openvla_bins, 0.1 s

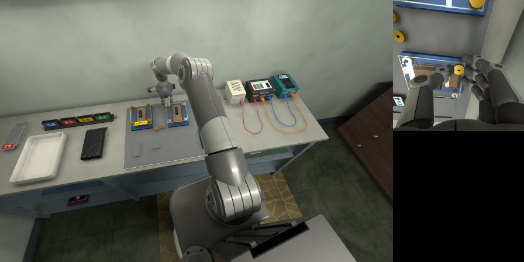R -194 -187 1098, 0 54 84, -22 -82 53, 21, tips 0 -22 176, 30 16 177, 0 22 178, -30 17 177. Camera 893, 0 -54 -84

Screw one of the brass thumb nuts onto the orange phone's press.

128 128 128 128 149 161 9 128 129 128 128 128 128 128 128 128 128 128 128
